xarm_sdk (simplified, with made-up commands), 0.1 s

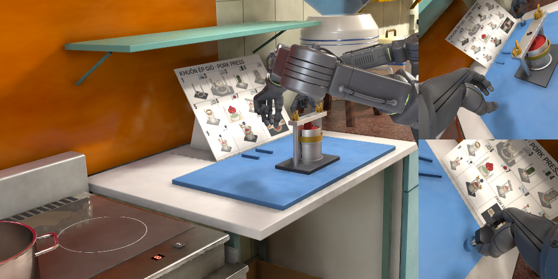R 677 -277 90, 3 1 -100, 92 38 3, 35, tips 13 17 104, 20 64 105, 6 64 105, -8 34 52, -17 33 47. L 475 205 186, -1 0 -100, -91 41 1, 21, tips 12 -22 105, 20 -56 105, 5 -56 105, -8 -34 56, -18 -33 50. Base. Camera -406 1464 533, 64 -73 -24, -76 -65 -5
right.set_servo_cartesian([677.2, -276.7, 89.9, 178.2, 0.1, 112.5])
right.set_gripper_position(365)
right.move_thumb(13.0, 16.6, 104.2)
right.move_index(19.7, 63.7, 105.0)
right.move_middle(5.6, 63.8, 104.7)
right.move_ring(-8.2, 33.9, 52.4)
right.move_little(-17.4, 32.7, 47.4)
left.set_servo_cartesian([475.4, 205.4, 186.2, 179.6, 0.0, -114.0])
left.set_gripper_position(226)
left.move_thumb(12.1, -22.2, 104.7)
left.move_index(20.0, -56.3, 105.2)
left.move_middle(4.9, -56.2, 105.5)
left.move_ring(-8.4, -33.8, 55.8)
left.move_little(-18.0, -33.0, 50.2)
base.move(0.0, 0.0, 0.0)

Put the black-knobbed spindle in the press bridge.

right.set_servo_cartesian([676.3, -275.5, 134.5, 178.2, 0.1, 112.5])
right.set_gripper_position(207)
right.move_thumb(13.4, 27.6, 102.2)
right.move_index(19.1, 57.5, 104.1)
right.move_middle(5.4, 57.4, 103.0)
right.move_ring(-8.2, 33.9, 50.4)
right.move_little(-16.9, 32.7, 45.4)
left.set_servo_cartesian([475.3, 205.6, 186.2, 179.6, 0.0, -114.0])
left.set_gripper_position(229)
left.move_thumb(12.0, -22.3, 104.6)
left.move_index(19.9, -56.0, 105.3)
left.move_middle(4.9, -56.3, 105.5)
left.move_ring(-8.4, -33.8, 56.4)
left.move_little(-17.8, -33.0, 50.7)
base.move(-0.1, 0.0, 0.0)
